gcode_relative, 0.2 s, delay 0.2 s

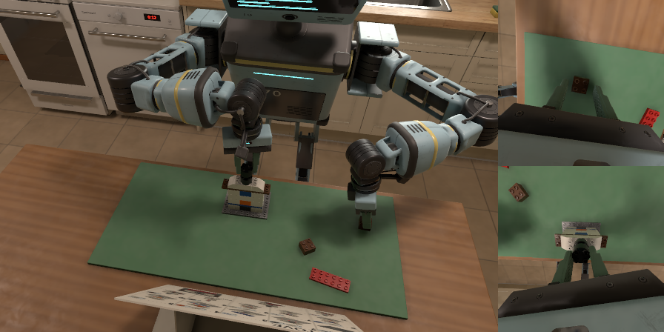R 457 -54 176, 0 0 -100, 27 -96 0, 30. L 459 273 54, 2 26 -97, 100 -9 0, 47. Base. Camera 1080 52 843, -68 -11 -72, -17 99 1

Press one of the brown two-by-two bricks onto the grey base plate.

T1 G91 G1 X0.1 Y0.1 Z-3.4 A0.0 B0.0 C0.0 S16.1
T2 G91 G1 X0.0 Y0.0 Z-2.0
